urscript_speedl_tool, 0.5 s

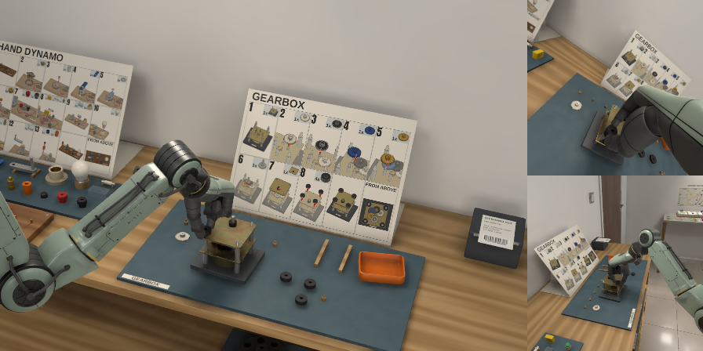R -81 962 1328, 2 100 1, 48 -2 88, 9, tips 20 37 148, 21 76 150, 8 54 76, -13 50 68. Camera 1944, 2 53 85, 100 -4 0

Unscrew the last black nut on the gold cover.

speedl(in_tool([-0.001, 0.000, 0.000, 0.00, 0.01, -1.39]), a=5)
rq_move(255)
set_thumb([0.000, -0.019, 0.006])
set_index([-0.002, 0.019, 0.008])
set_middle([0.000, 0.000, 0.000])
set_ring([0.000, 0.002, -0.001])
